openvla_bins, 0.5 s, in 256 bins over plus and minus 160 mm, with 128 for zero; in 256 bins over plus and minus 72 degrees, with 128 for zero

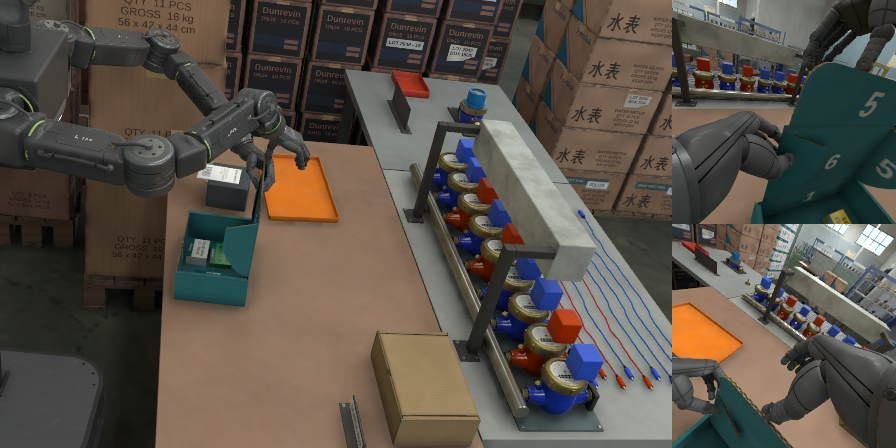R -122 -150 1826, -24 65 72, 94 -3 34, 57, tips 12 5 105, 17 75 106, 4 74 105, -10 75 102, -23 77 91. L -191 -92 1919, -6 93 -36, -99 -12 -13, 0, tips 14 -38 101, 18 -50 105, 0 -49 105, -10 -50 102, -23 -47 92. Base. Camera 2053, 18 -81 -55

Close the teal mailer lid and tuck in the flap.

88 143 135 128 123 135 188 129 126 128 128 128 128 128 128 128 128 128 128 128 128 128 128 128 128 128 128 128 0 127 128 129 128 127 128 128 128 128 128 129 128 128 128 128 128 128 128
